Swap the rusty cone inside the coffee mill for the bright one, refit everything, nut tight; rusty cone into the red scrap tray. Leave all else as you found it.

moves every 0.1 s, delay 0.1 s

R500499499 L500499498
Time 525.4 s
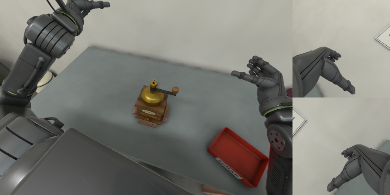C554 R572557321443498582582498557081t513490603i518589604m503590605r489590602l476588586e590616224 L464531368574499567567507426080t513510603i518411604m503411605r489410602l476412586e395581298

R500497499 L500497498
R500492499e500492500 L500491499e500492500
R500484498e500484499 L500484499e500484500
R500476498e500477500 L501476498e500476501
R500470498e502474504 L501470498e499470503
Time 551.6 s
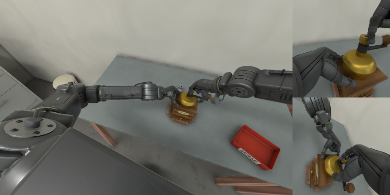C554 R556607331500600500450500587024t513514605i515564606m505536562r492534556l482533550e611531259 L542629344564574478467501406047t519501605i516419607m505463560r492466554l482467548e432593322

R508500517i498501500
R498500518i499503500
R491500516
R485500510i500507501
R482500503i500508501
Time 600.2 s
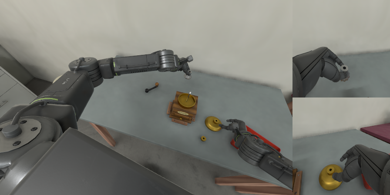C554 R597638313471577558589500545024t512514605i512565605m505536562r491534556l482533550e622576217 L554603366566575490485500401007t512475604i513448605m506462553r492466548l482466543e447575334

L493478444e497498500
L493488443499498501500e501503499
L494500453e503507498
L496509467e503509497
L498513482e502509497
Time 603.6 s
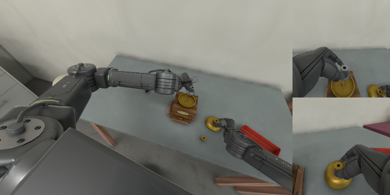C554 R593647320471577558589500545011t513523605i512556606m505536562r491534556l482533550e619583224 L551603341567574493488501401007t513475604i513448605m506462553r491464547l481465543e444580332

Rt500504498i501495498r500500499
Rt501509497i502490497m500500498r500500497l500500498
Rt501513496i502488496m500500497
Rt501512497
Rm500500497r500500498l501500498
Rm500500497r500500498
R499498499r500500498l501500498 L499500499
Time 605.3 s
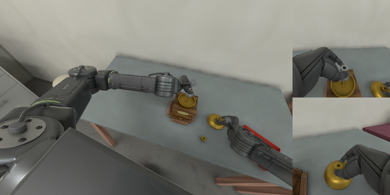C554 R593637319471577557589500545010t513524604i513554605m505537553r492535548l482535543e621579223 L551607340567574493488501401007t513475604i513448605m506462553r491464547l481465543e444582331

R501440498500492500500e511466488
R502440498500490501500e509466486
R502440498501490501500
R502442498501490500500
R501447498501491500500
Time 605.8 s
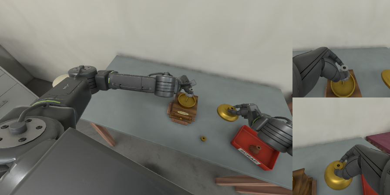C554 R594611319464577553583500555010t513524604i513554605m505538553r492535548l482535543e625564216 L551607340567574493488501401007t513475604i513448605m506462553r491464547l481465543e444582331

R500459498500493500500
R500471498500496500500
R500484499500498500500
hold
hold
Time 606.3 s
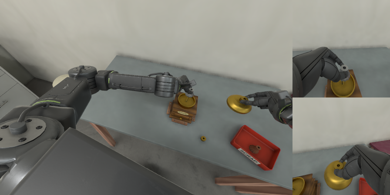C554 R595594318459577550578500563010t513524604i513554605m505538553r492535548l482535543e626557212 L551607341567574493488501401007t513475604i513448605m506462553r491464547l481465543e444582331

hold
L499502499
L499506499
L499514499
L498521499
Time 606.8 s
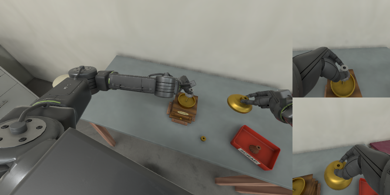C554 R595593318459576550578500563010t513524604i513554605m505538553r492535548l482535543e626557212 L551608340567574493488501401007t513475604i513448605m506462553r491464547l481465543e444582331

L498525499
L498527499e500510495
L499524499
L499521500
L499514500
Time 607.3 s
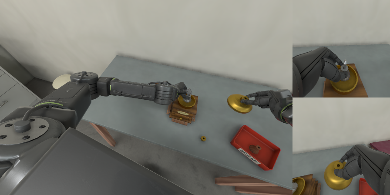C554 R595593318459576550578500563010t513524604i513554605m505538553r492535548l482535543e626557212 L551618340567574493488501401007t513475604i513448605m506462553r491464547l481465543e443587328

L499508500
hold
hold
L499500499t501489497
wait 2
L499499499t500495499i501506498
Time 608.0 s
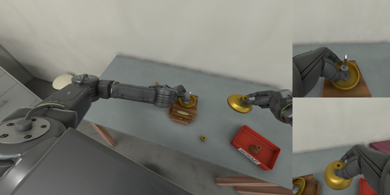C554 R595593318459576550578500563010t513524604i513554605m505538553r492535548l482535543e626557212 L551622341567574493488501401007t514475604i513448605m506462553r491464547l481465543e443589328

L499498499t500499500i500501500
Lt500501500i500499500
Lt500501500i500498500
Lt500502500i500498500
Lt500503500i500498500
Lt500508500i500491500m500501503r500502502l500501502
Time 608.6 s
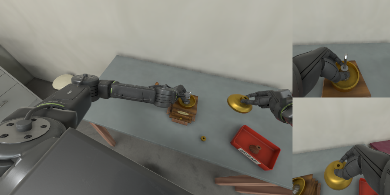C554 R595593318459576550578500563010t513524604i513554605m505538553r492535548l482535543e626557212 L551622341567574493488501401011t513477604i513446605m506462553r491464547l481465543e443589328

R498499499 L499498499t500507500m500501506r501502503
R493499502500499500500 L496495500m500502506r500502506l501502504
R486499506 L493490500m500500505l500501502
R473499513500498500500e500502526 L488481501m500500504l501502503
R461499519500498500500 L482473503t499501500i499499500r500500502l501501502
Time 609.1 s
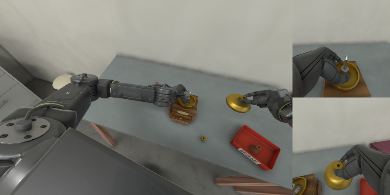C554 R593593319459576550577500564010t513524604i513554605m505538553r492535548l482535543e626558214 L550621341567574493488501401022t513485604i513437606m506464559r491466552l482467547e442588328

R452499523500497500500 L473472510502504504500l501501502
R448499525501497500500 L466477518505508507500t500501500r500500502e469467506
R446499526501496500500 L463485525507511511500t500501500i500499500l500500501
R446499526501496500500e482507556 L462492529508513513500
R446499526500496500500 L462496531508514514500
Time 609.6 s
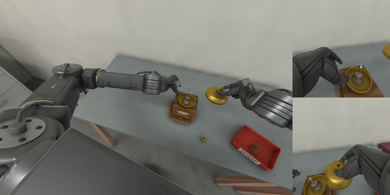C554 R573593329457576548574500567010t513524604i513554605m505538553r492535548l482535543e624561235 L539611346561579492480505402023t513486604i512436606m506464562r491467555l482468549e431577330

R450502524500497500500 L462498532508515514500l500499501
R462510517500498500500 L463500531509515514500
R478518509 L464501530509515514500
R491522503501499500500 L467504527509514514500
R498521500 L470508525509514515500
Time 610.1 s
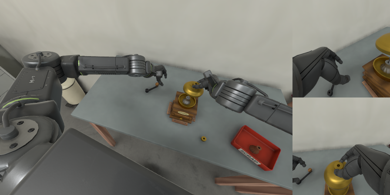C554 R554597339455576546571500570010t513524604i513554605m505538553r492535548l482535543e615566253 L521611361540591492456511411024t513486604i512435606m506464562r491466556l482467550e420565328

R500516499e499507499 L473513522509514515500
R500511498 L476517521509515515500e499491501
R500506498 L479524517509515514500e504495503
L483530514509515514500
L488537509509514514500
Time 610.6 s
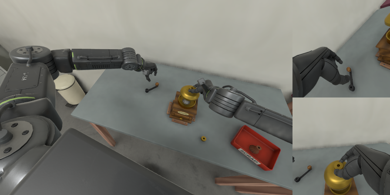C554 R553604339454576546571500571010t513524604i513554605m505538553r492535548l482535543e614569254 L508618372517598498435510425024t513486604i512435606m506464562r491466556l482467550e417560327

R501499499 L492542506509514515500
L494544504509514514500
L495543503509513513500
L496534501507510510500
L498524500505507507500
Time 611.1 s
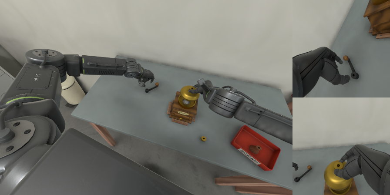C554 R553604339454576546571500571010t513524604i513554605m505538553r492535548l482535543e614569253 L503637376497599510419503442024t513486604i512435606m506464562r491466556l482467550e422565329

L499512500503504504500
hold
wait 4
L500499498
R501499498 L501499498
hold
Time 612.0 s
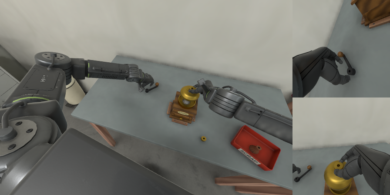C554 R553604339454576546571500571010t513524604i513554605m505538553r492535548l482535543e614569253 L503643376491598515415500448024t513486604i512435606m506464562r491466556l482467550e425568330

hold
hold
R500500498 L499502499
R500501498 L499505500
R500503498 L499512501
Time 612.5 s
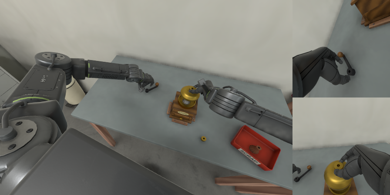C554 R553604339454576546571500571010t513524604i513554605m505538553r492535548l482535543e614569253 L503644376491598515415500448024t513486604i512435606m506464562r491466556l482467550e425568330

R500505499 L499516502
R500506499 L499517501
R500506499 L499515501t500497500i500503500
R500504498 L499510500t500495500i500506500
R500502498 L499506499
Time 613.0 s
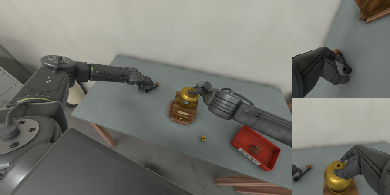C554 R553606339454576546571500571010t513524604i513554605m505538553r492535548l482535543e614571253 L502650377491598515415500448023t513486604i512436606m506464562r491466556l482467550e427571330

Lt500496500i500506500
L500500499t500496500i500506500
Li500506500
Lt500496500i501506500
Lt500496500i501506500
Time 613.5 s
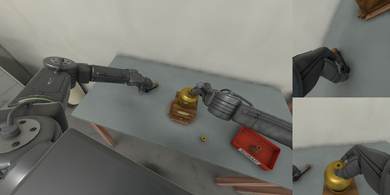C554 R553607339454576546571500571010t513524604i513554605m505538553r492535548l482535543e614571253 L502652378491598515415500448012t513479604i513445606m506464562r491466556l482467550e427572330

Lt500498500i500504499
Lt501494498i501507497m500500499r500500499l500500499
Lt501489497i502511496m500500497r500500497l501500498
Rt500512497r500501499 Lt501487496i502511496
Li502511497m500500497l501500498
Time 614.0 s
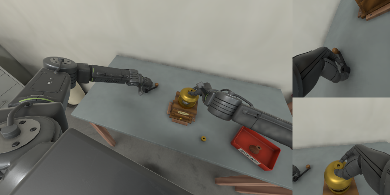C554 R553607339454576546571500571010t513524604i513554605m505538553r492535548l482535543e614571253 L502652378491598515415500448010t513479604i513448605m506464561r491466554l482467549e427572330

Lt501488497m500500497r500500498l501500498
Li501512496r500500498
R500500499 Lm500500497r500500498l500500498
R500501499
R499505499 L500498499m500500497r500500498l500500498
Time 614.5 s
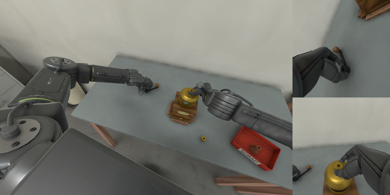C554 R553607339454576546571500571010t512524604i513554605m505538553r492536547l482535542e614571253 L502652378491598515415500448009t513478604i513448605m506464557r492467551l483467546e427572330

R499507499 L500497499
R500508499 L500495499m500499498r500499498l500499498
R500506498 L500491498e501492503
L500478498500501500500e497485503
L500463497500502500500
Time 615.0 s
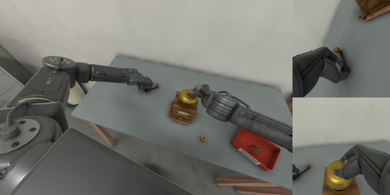C554 R553610339454576546571500571010t512524604i513554605m505538553r492536547l482535542e613573253 L502651378491598515415500448010t513478604i513448605m506463553r492466549l482466544e427571330

L499449493500507500500t502488497r500499499l500499499
L498441487500513500500
Rt502512496 L497438483499519500500
L497439480499522500500
L498440479499523500500r500499499
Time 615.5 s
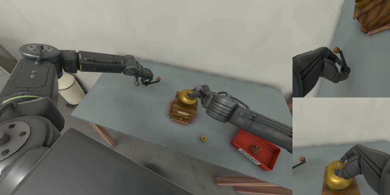C554 R553611339454576546571500571009t512524604i513555605m505538553r492536547l482535542e613573252 L501629374493598516408500460010t513478604i513448605m506463553r492465548l482465543e420559329

L498440479500523500500
L498441480500523500500
L498445481499522500500
L498457485499517500500e495486496
L499470489499512500500
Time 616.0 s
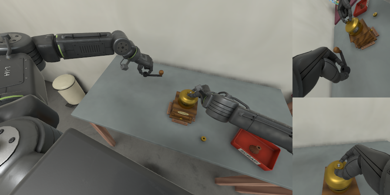C554 R553611339454576546571500571009t513525604i513555605m505538553r492536547l482535542e614573253 L500603366499598518400500494010t513478604i513448605m506463553r492464547l482465543e412550325

L499483494
hold
L500497498500501500500
hold
hold
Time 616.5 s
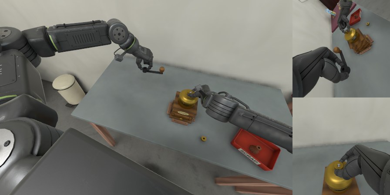C554 R553611339454576546571500571009t513524604i513555605m505538553r492536547l482535542e614573252 L500595363501598517400500505010t513478604i513448605m506463553r492464547l482465543e411547324

R500503499t502511497
R500507499
R500513499
R500516498
R500514498
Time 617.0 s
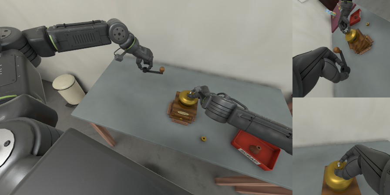C554 R553613339454576546571500571009t513524604i513555605m505538553r492536547l482535542e613575252 L500595363501598517400500505010t513478604i513448605m506463553r492464547l482465543e411547324

R500508498e499501501
R500503499
hold
hold
R500499499t501508498i501491498
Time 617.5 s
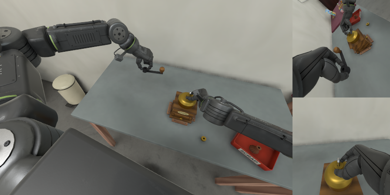C554 R553617339454576546571500571009t513524604i513555605m505538553r492536547l482535542e613576252 L500595363501598517400500505010t513478604i513448605m506463553r492464547l482465543e411547325

R500498499t500503499i500497499
Rt500499500i500501500
Rt500499500i500501500
Rt500498500i500502500
Rt500498500i500502500
Rt500494500i500506500m500500501r500499501l500500501
R501499498t500493500i500507500m500499505l501498502
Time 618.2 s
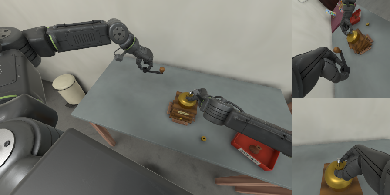C554 R553616339454576546571500571013t513522604i512558605m505538553r492536547l482535542e613576252 L500595363501598517400500505010t513478604i513448605m506463553r492464547l482465543e411547324

R502495497t500493500m500500505r500498505l500499503
R504489495m500500505r500499504l501498504
R507478492m500500505l500499505
R510470488r500500502 L501499498
R514467479499497497500 L507499496500501499500
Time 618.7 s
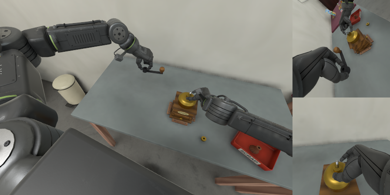C554 R554613338454576546571500571024t512514604i512564605m505537559r492534551l482533547e614574251 L500595363501598517400500505010t513478604i513448605m506463553r492464547l482465543e411547324

R517470470498493495500m500500501r500500502e519473474 L515499492500502499500
R519480461496488491500m500500501l500500501 L529499485500504499500
R521491455496485488500r500500502 L543499479500506499500
R521499453495483487500 L552499475500507499500
R519503454495482486500 L556499474500508498500e542497520
